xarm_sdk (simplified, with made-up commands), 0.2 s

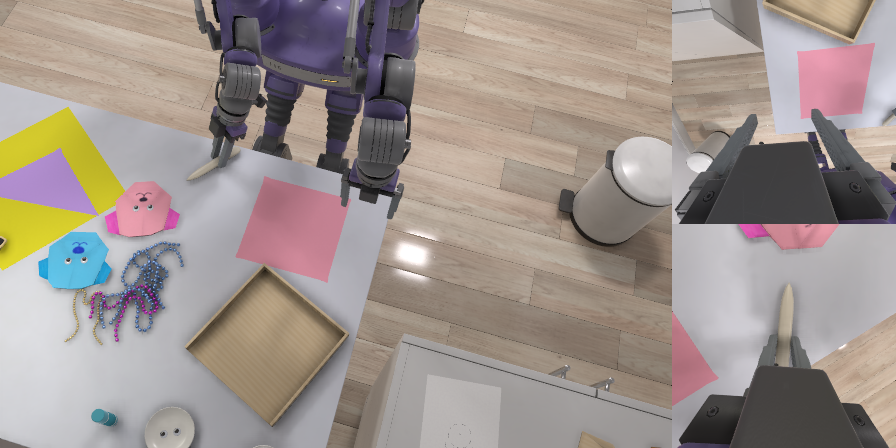R 323 -121 766, 30 -22 -93, -59 -80 0, 20. L 440 253 964, 0 0 -100, 0 -100 0, 80. Camera 951 288 2009, -40 -7 -91, -27 96 4
right.set_servo_cartesian([323.4, -121.2, 766.4, 180.0, -22.0, -36.4])
right.set_gripper_position(210)
left.set_servo_cartesian([440.0, 253.4, 963.9, -180.0, -0.1, 0.0])
left.set_gripper_position(850)

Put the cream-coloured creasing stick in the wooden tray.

right.set_servo_cartesian([323.3, -121.2, 782.7, 180.0, -22.0, -36.4])
right.set_gripper_position(150)
left.set_servo_cartesian([439.9, 253.3, 964.0, -180.0, -0.1, 0.0])
